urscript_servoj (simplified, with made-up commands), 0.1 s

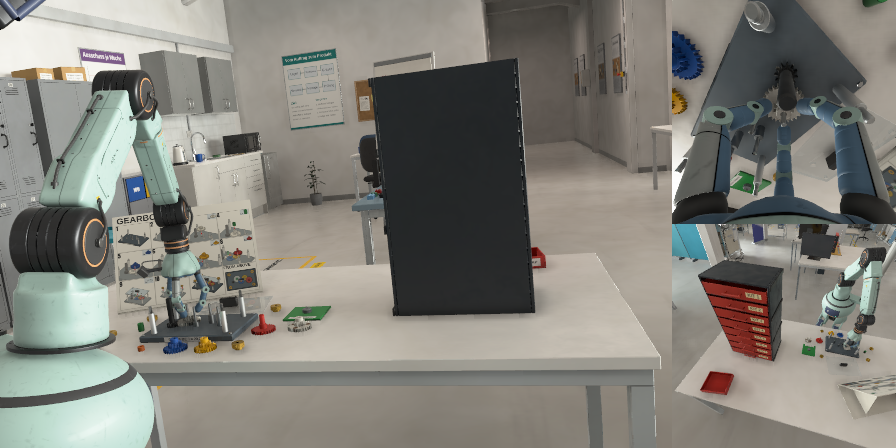R joints -34 35 104 -11 33 10, 380 276 54, 0 0 -100, 84 54 -1, 33, tips 0 -24 146, 21 13 146, -21 12 146. Torso joints 205. Base. Camera -524 -1008 472, 75 64 -16, 63 -77 -12
servoj([-0.5892, 0.6031, 1.8213, -0.1858, 0.5806, 0.1731])
rq_move(196)
set_thumb([0.000, -0.024, 0.146])
set_index([0.021, 0.013, 0.146])
set_middle([-0.021, 0.012, 0.146])
set_torso([0.205])
set_base([0.000, 0.000, 0.0000])

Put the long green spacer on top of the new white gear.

servoj([-0.5997, 0.5503, 1.8206, -0.1747, 0.6338, 0.1776])
rq_move(195)
set_index([0.022, 0.013, 0.146])
set_middle([-0.021, 0.012, 0.147])
